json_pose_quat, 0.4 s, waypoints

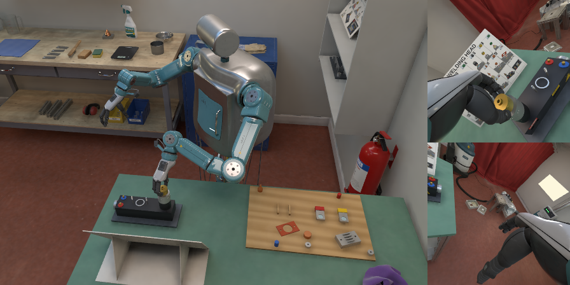R 472 -315 249, 0 0 -100, 100 0 0, 96, tips 15 -12 123, 21 106 124, 4 106 125. L 475 172 181, 0 0 -100, -83 -56 0, 36, tips 15 -21 124, 24 -71 125, 6 -72 125. Base. Camera 866 1157 1283, -43 -64 -64, -83 56 -1
{"right": {"position": [0.472, -0.315, 0.249], "rotation": [0.000, -0.707, -0.707, 0.000], "gripper": 0.096, "thumb": [0.015, -0.012, 0.123], "index": [0.021, 0.106, 0.124], "middle": [0.004, 0.106, 0.125]}, "left": {"position": [0.475, 0.172, 0.181], "rotation": [0.002, -0.882, 0.471, 0.001], "gripper": 0.036, "thumb": [0.015, -0.021, 0.124], "index": [0.024, -0.071, 0.125], "middle": [0.006, -0.072, 0.125]}, "base": [0.000, 0.000, 0.000]}

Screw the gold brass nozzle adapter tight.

{"left": {"position": [0.475, 0.174, 0.180], "rotation": [0.000, -0.660, 0.751, 0.004], "gripper": 0.018, "thumb": [0.017, -0.038, 0.121], "index": [0.023, -0.064, 0.124], "middle": [0.006, -0.065, 0.123]}}
